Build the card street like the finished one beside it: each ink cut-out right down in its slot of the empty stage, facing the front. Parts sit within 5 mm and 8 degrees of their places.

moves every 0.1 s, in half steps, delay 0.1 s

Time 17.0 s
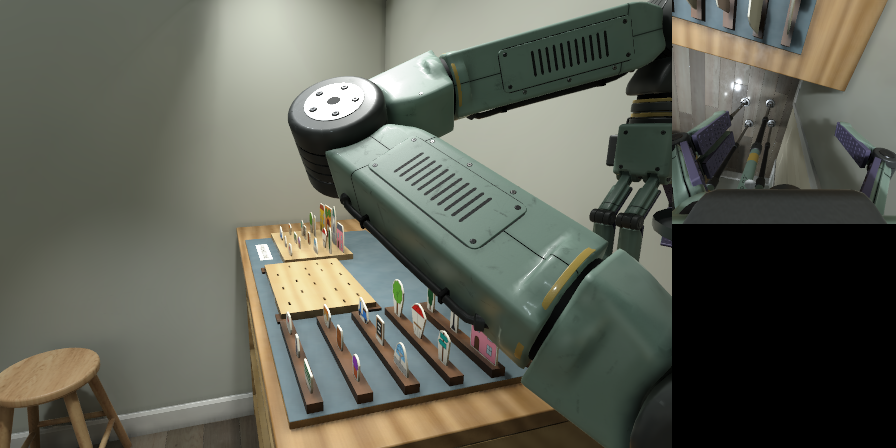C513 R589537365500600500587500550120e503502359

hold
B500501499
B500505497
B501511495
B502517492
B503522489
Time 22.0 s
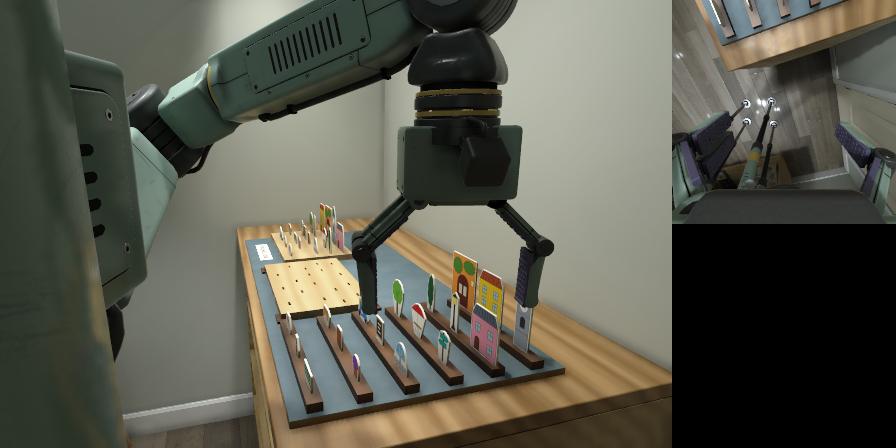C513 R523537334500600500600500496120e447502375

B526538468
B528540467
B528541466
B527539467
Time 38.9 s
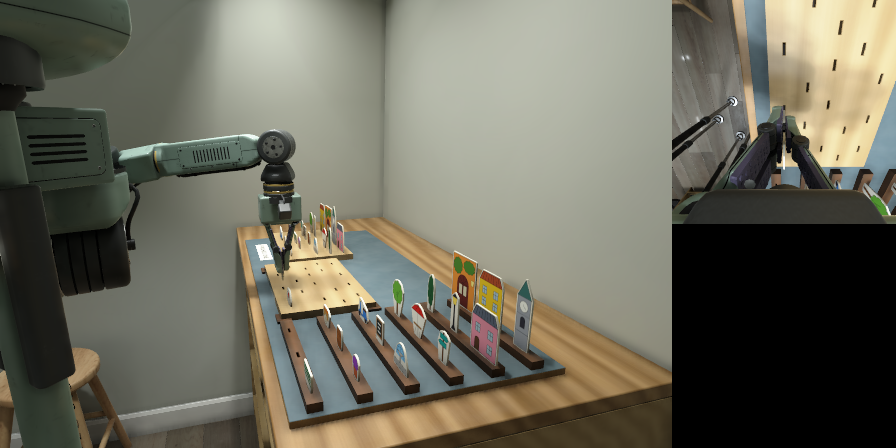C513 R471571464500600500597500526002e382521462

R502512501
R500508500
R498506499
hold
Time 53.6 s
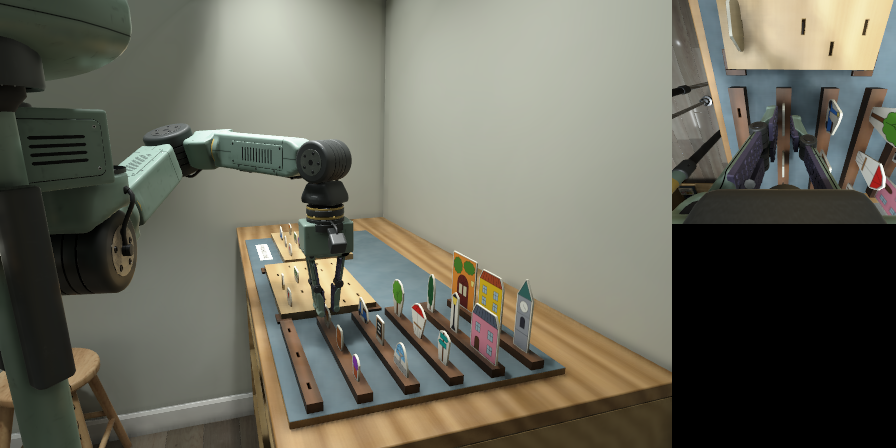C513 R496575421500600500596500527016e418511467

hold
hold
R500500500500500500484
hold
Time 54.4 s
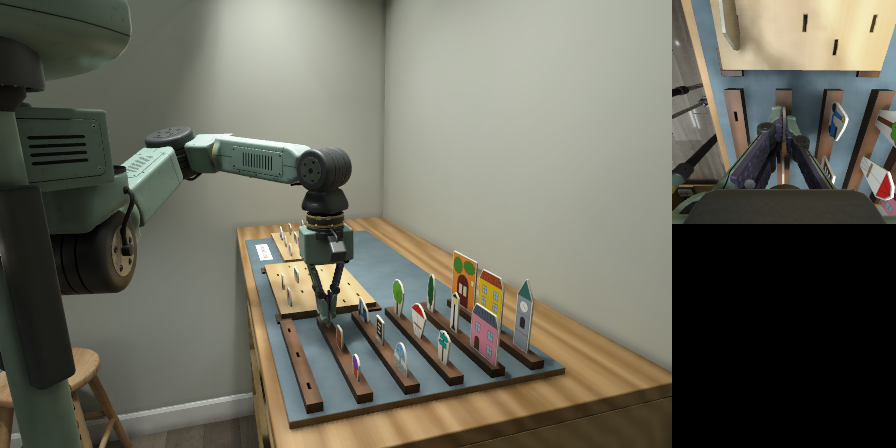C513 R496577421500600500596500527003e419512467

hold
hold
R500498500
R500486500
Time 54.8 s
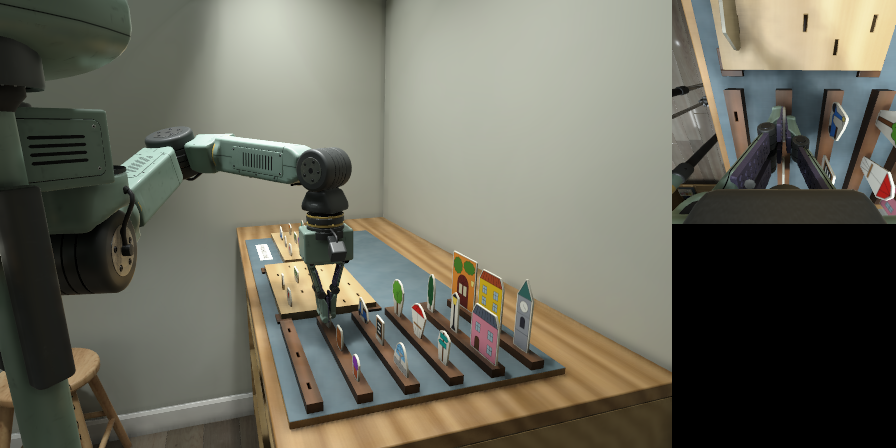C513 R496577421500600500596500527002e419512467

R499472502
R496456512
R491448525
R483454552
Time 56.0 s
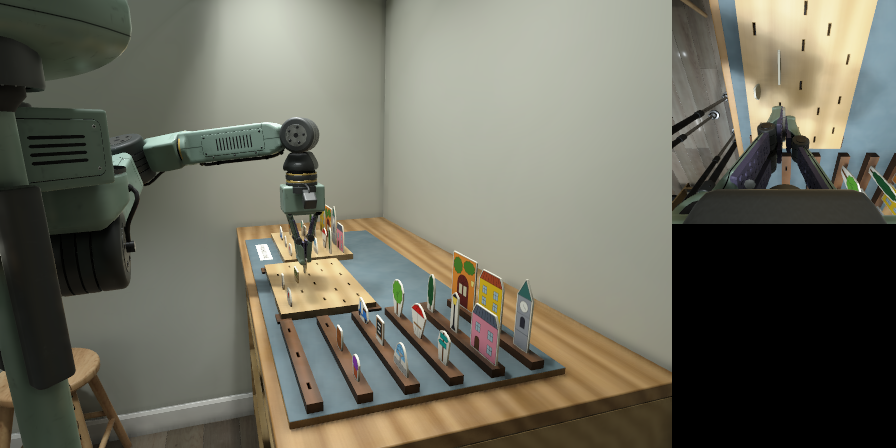C513 R483564463500600499596500527002e394515465

R466500609
R467498607
R466500609
R472510594
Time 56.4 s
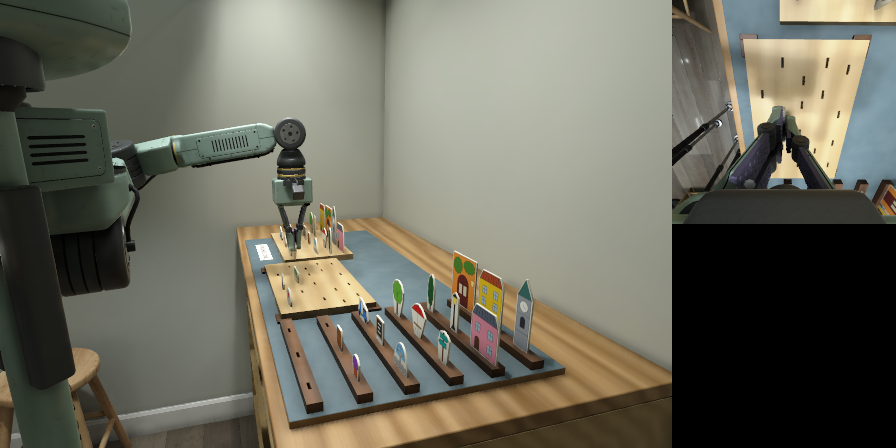C513 R476564486500600499596500527002e389518464

R478522579502500501500
R488530548
R495534522
R499528506
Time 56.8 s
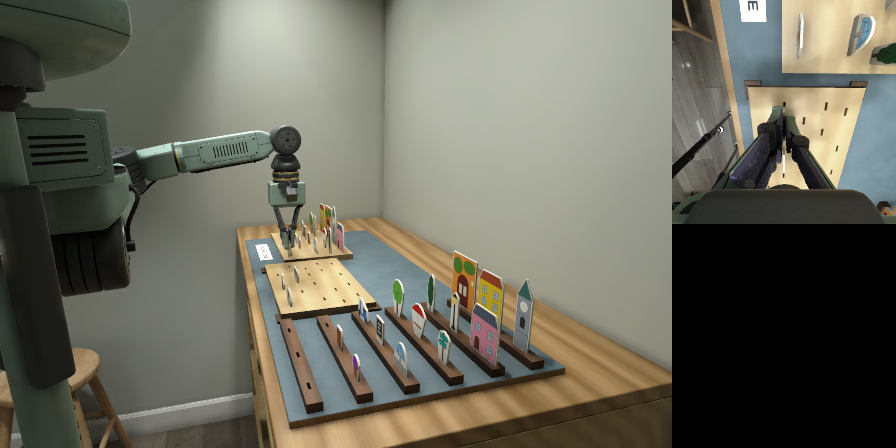C513 R471569500500600499596500527002e389521465

R502520501
R501512498
R501508498
R500504500
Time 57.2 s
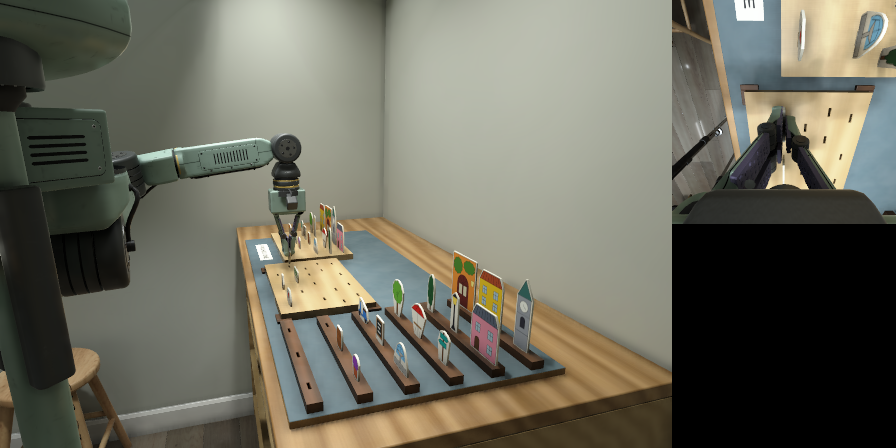C513 R471573500500600500596500527002e389523465

R500504500
hold
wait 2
R500502500
R501504498
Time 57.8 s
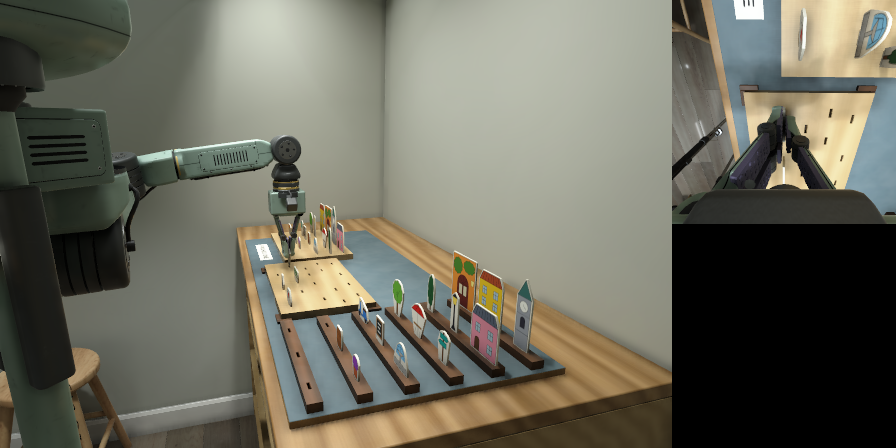C513 R471573500500600500596500527002e389524465

R501508498
R500512500
R499514502
R500516500
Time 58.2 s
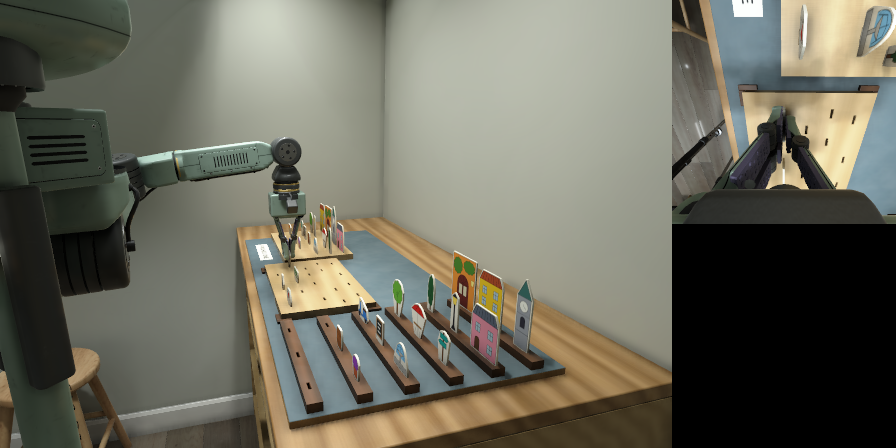C513 R471575500500600500596500527002e388524465

R500516500
R500514500
R500510500
hold
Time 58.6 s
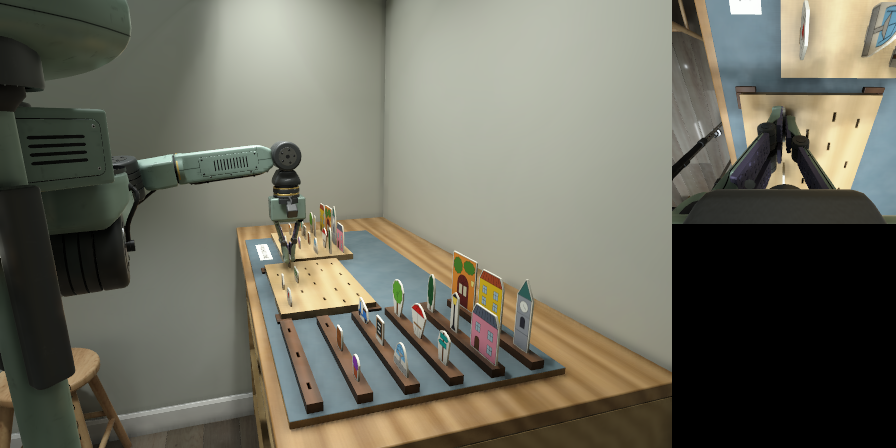C513 R471577500500600500596500527002e388525465

hold
R500506500500500500510
R500502500
hold
hold
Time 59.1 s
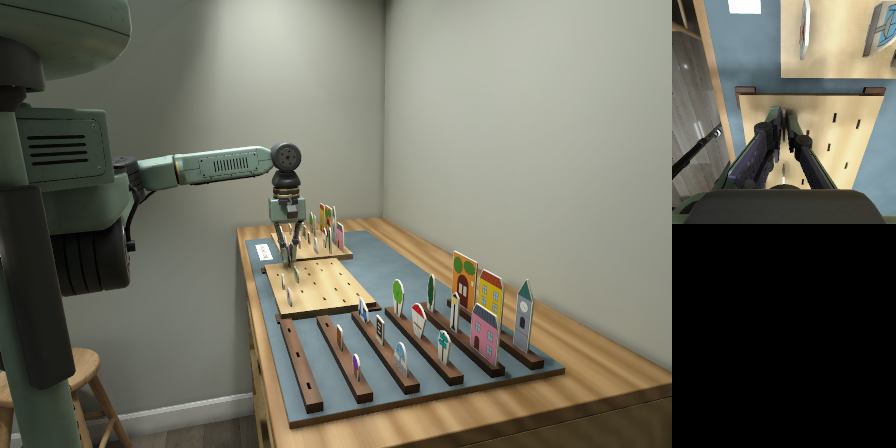C513 R471578500500600500596500527012e388526465

hold
R500496500
R500484500
R501470498
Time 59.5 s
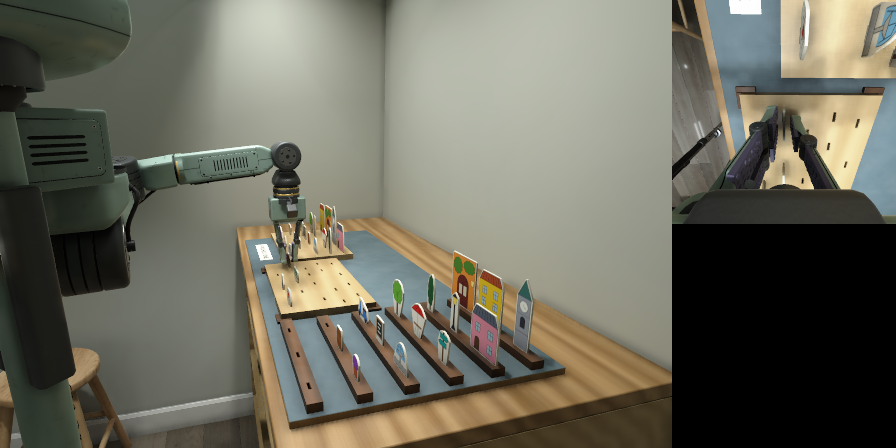C513 R471577500500600500596500527016e388525465

R505452487
R510444473
R516452450
R522468426
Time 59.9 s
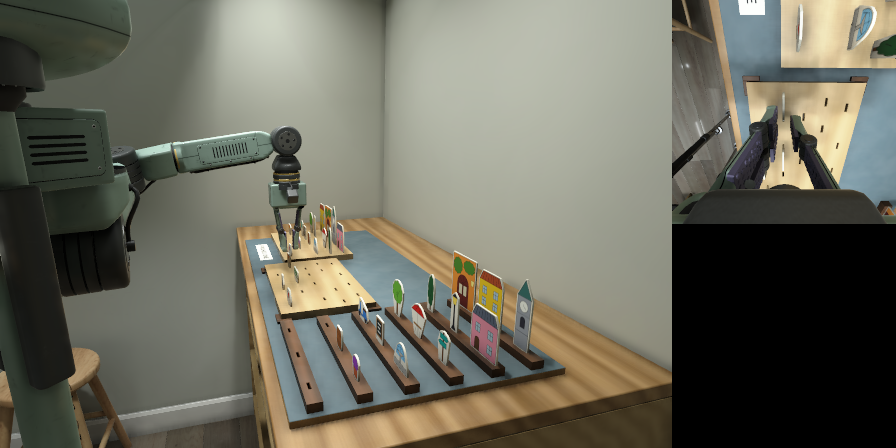C513 R472567496500600500596500527016e389521464

R527486408
R531494401
R532498395
R532498395
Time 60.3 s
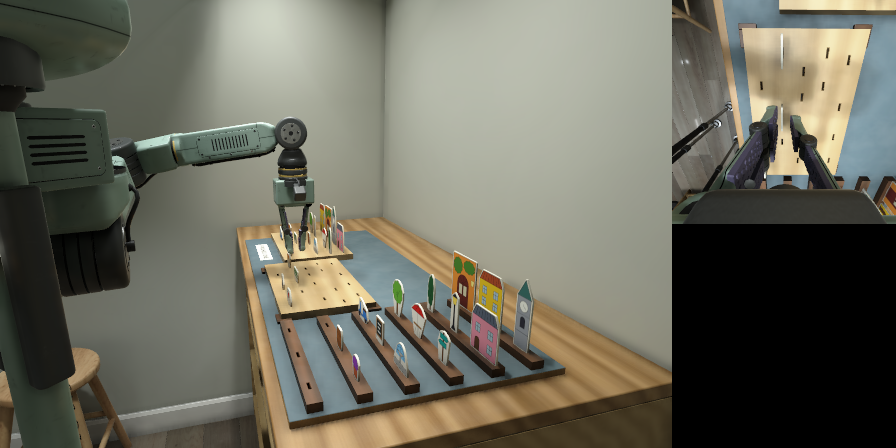C513 R478564476500600501596500527016e390517464

R532498395
R533498393
R533500397
R533500393
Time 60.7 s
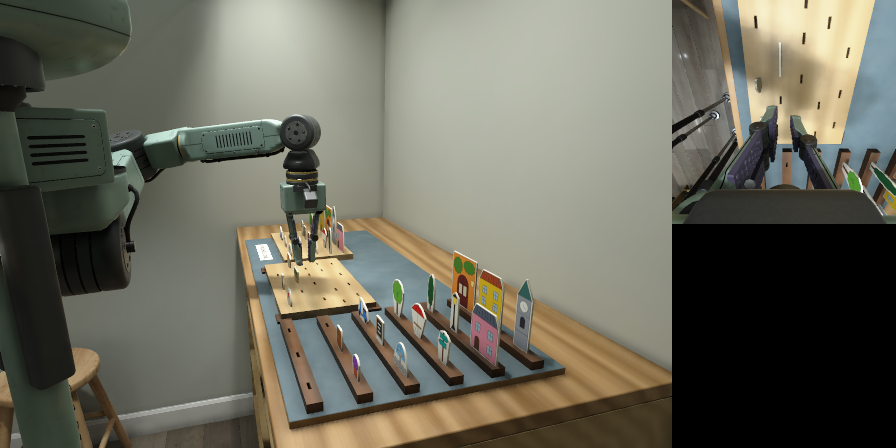C513 R485563454500600501596500527016e395513465

R532498395
R532498395
R533498393
R533498393
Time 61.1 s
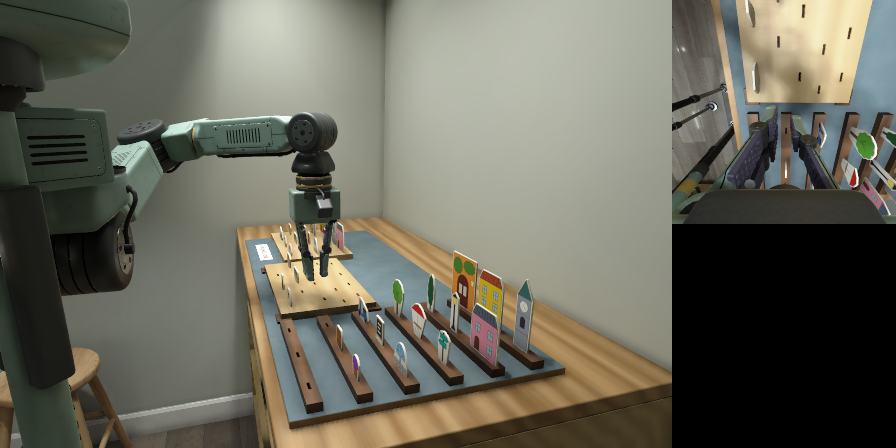C513 R492563432500600501596500527016e407509465

R533498393e589494500
R532500399e593510500
R529508409e587508495
R524516427e569498490
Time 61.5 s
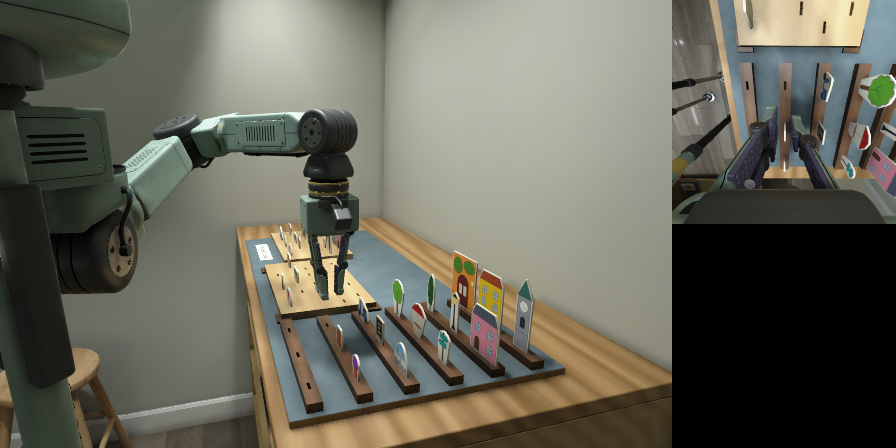C513 R499563410500600501596500527016e425506465

R515524451e545500493
R508528477e522506498
R503524490
R501516498
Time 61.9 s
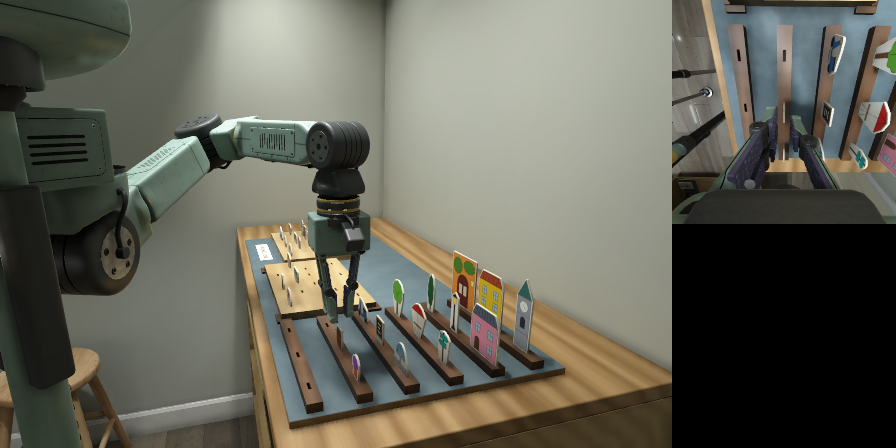C513 R502568401500600500596500527016e436506463

R500510500
R500506500
R500504500
hold
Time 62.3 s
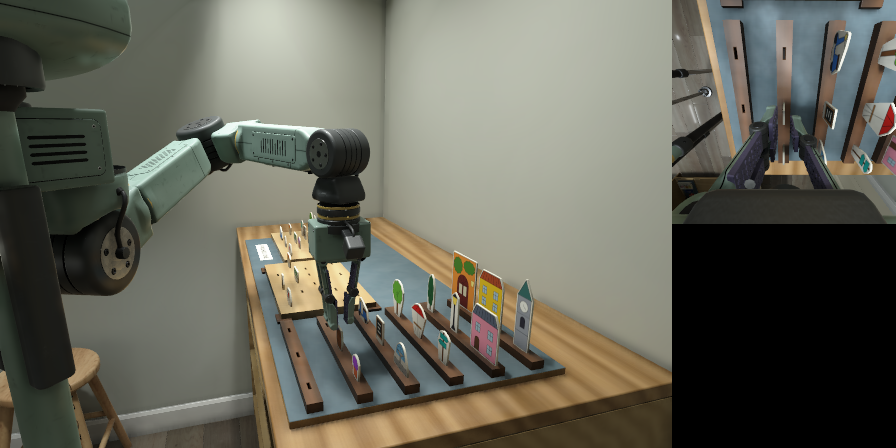C513 R502570401500600500596500527016e437507463

hold
hold
R500514500
R500530500
R500538500
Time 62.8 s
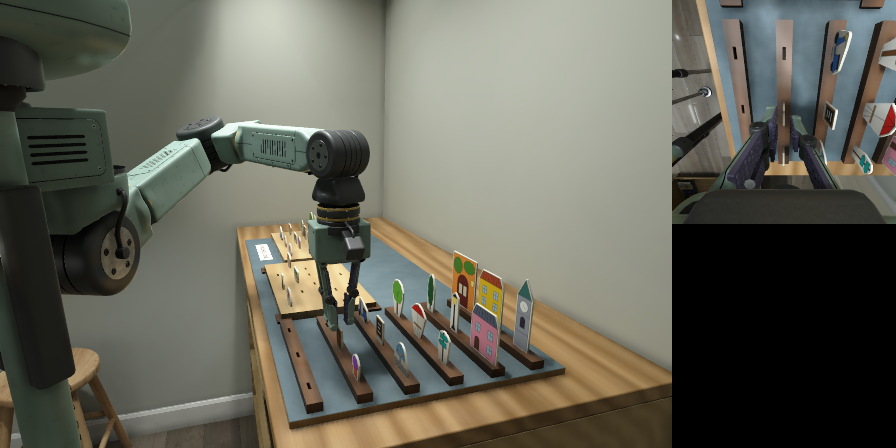C513 R502571401500600500596500527016e437508464

R500532500
R500520500
hold
hold
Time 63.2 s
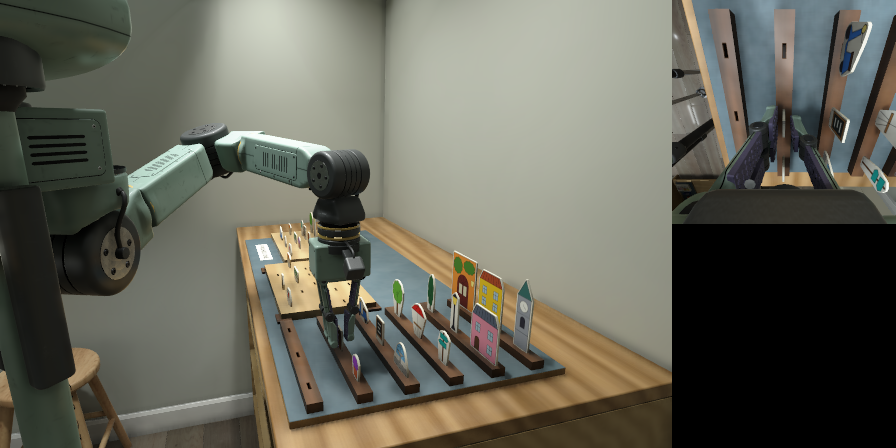C513 R502577401500600500596500527016e438510464

R500500500500500500484
hold
hold
hold
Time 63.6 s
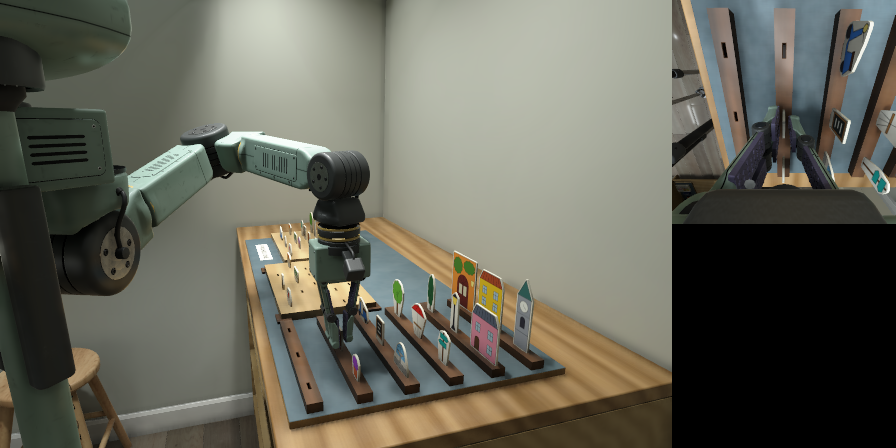C513 R502578401500600500596500527008e438511464

hold
hold
hold
hold
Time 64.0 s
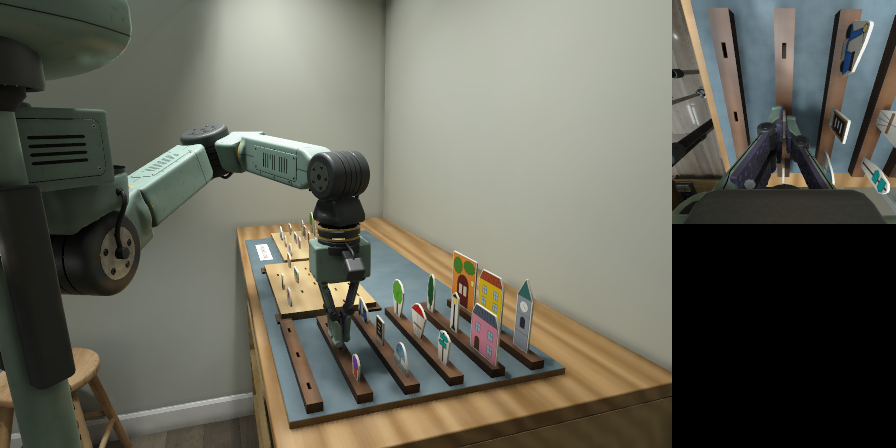C513 R502578401500600500596500527002e438511464

R500496500
R500486500
R500476504
R496466516
